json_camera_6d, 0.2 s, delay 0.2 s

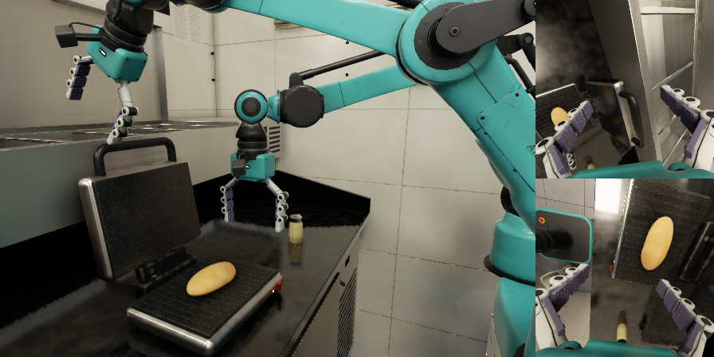R -31 104 734, 0 98 21, -88 -10 47, 116. L -320 -107 610, -53 71 45, -70 -67 24, 116. Camera 450, -1 -98 -21
{"right": {"position": [-0.031, 0.104, 0.734], "rotation": [-0.483, 0.187, -0.855, -0.875, -0.099, 0.473], "gripper": 0.116}, "left": {"position": [-0.320, -0.107, 0.610], "rotation": [-0.479, 0.187, -0.858, -0.697, -0.675, 0.242], "gripper": 0.116}}

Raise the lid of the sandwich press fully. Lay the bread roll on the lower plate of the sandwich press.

{"right": {"position": [-0.027, 0.101, 0.735], "rotation": [-0.484, 0.191, -0.854, -0.875, -0.092, 0.476], "gripper": 0.116}, "left": {"position": [-0.321, -0.106, 0.610], "rotation": [-0.479, 0.187, -0.858, -0.697, -0.675, 0.242], "gripper": 0.116}}
